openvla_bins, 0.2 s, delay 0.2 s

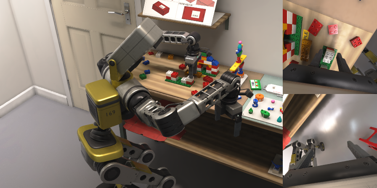R 343 125 1425, 8 83 55, 45 47 -76, 110. L 281 -110 1937, 8 83 55, -47 52 -72, 45. Base. Camera 1074, -8 -83 -55

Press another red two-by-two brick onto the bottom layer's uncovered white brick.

128 128 128 128 128 128 255 148 137 124 126 105 114 108 128 128 128
